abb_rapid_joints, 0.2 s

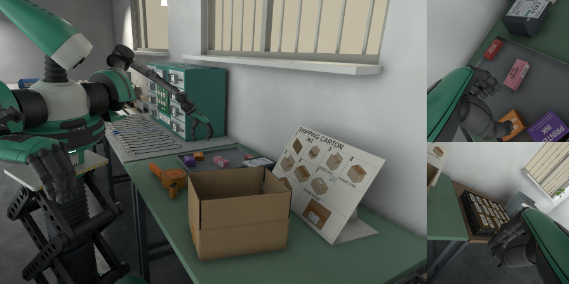R joints 41 100 -25 127 90 -31 13, 489 -271 325, 38 18 -91, 82 39 42, 0, tips 13 43 123, 22 50 125, 3 50 126, -13 51 122, -27 53 109. L joints 59 143 -92 118 105 -21 6, 175 622 139, -4 -5 -100, -82 -56 6, 55, tips 15 -12 124, 21 -82 125, 4 -82 126, -13 -82 122, -28 -84 109. Torso joints 254. Base. Camera 957 -528 574, -50 81 -31, 85 53 1
T_ROB_R: MoveAbsJ [40.5,100.0,-25.5,127.0,90.2,-30.7,13.4], vmax, fine, tool0;
T_ROB_R: g_MoveTo 0.0;
T_ROB_R: Set_thumb [12.9,43.0,123.4];
T_ROB_R: Set_index [22.5,49.9,125.3];
T_ROB_R: Set_middle [3.2,50.4,125.5];
T_ROB_R: Set_ring [-12.7,50.6,121.8];
T_ROB_R: Set_little [-27.5,53.2,109.3];
T_ROB_L: MoveAbsJ [58.9,143.0,-92.5,118.1,104.6,-21.0,5.8], vmax, fine, tool0;
T_ROB_L: g_MoveTo 54.6;
T_ROB_L: Set_thumb [15.1,-12.0,124.4];
T_ROB_L: Set_index [20.8,-81.6,125.2];
T_ROB_L: Set_middle [4.4,-81.6,125.6];
T_ROB_L: Set_ring [-12.6,-82.4,121.7];
T_ROB_L: Set_little [-27.8,-84.4,109.4];
Set_torso [254.3];
Set_base [0.0,0.0,0.0];

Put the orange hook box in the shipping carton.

T_ROB_R: MoveAbsJ [40.6,100.0,-25.3,126.9,90.3,-30.9,13.4], vmax, fine, tool0;
T_ROB_R: Set_thumb [13.7,44.1,122.5];
T_ROB_R: Set_index [21.9,47.6,124.5];
T_ROB_R: Set_middle [3.5,48.6,124.6];
T_ROB_R: Set_ring [-12.1,50.7,121.1];
T_ROB_R: Set_little [-27.4,53.2,109.3];
T_ROB_L: MoveAbsJ [56.7,143.2,-95.8,115.0,104.6,-16.0,8.5], vmax, fine, tool0;
T_ROB_L: g_MoveTo 54.4;
T_ROB_L: Set_thumb [15.2,-11.8,124.4];
T_ROB_L: Set_index [20.8,-81.4,125.1];
T_ROB_L: Set_ring [-12.6,-82.5,121.7];
T_ROB_L: Set_little [-27.9,-84.6,109.4];
Set_torso [253.3];
Set_base [-0.1,0.0,0.0];
